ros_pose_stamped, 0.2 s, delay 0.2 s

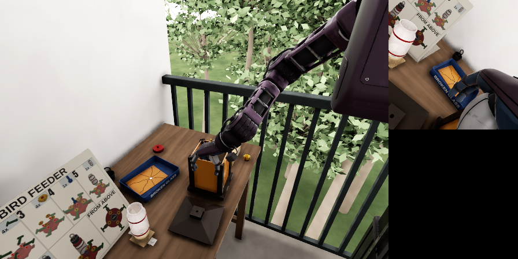R 405 -30 957, 4 1 -100, 98 19 4, 60, tips 12 3 104, 20 76 105, 5 76 105, -8 34 55, -19 34 49. Base. Camera 131 436 1450, 47 -71 -53, -84 -54 -4
pose: {position: {x: 0.4051, y: -0.0298, z: 0.9572}, orientation: {x: 0.638, y: 0.770, z: 0.018, w: 0.011}}
gripper: {position: 0.0603}
thumb: {thumb_x: 0.0124, thumb_y: 0.0029, thumb_z: 0.1042}
index: {index_x: 0.0202, index_y: 0.0756, index_z: 0.1052}
middle: {middle_x: 0.0054, middle_y: 0.0761, middle_z: 0.1053}
ring: {ring_x: -0.0084, ring_y: 0.0340, ring_z: 0.0553}
little: {little_x: -0.0185, little_y: 0.0336, little_z: 0.0494}
base: {forward: 0.0000, left: 0.0000, turn_left: 0.000}

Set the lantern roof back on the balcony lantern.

pose: {position: {x: 0.4087, y: 0.0214, z: 0.8824}, orientation: {x: 0.641, y: 0.767, z: 0.000, w: -0.001}}
gripper: {position: 0.0609}
thumb: {thumb_x: 0.0125, thumb_y: 0.0025, thumb_z: 0.1045}
index: {index_x: 0.0202, index_y: 0.0755, index_z: 0.1053}
middle: {middle_x: 0.0054, middle_y: 0.0762, middle_z: 0.1053}
ring: {ring_x: -0.0084, ring_y: 0.0340, ring_z: 0.0552}
little: {little_x: -0.0182, little_y: 0.0339, little_z: 0.0492}
base: {forward: -0.0001, left: 0.0000, turn_left: 0.000}
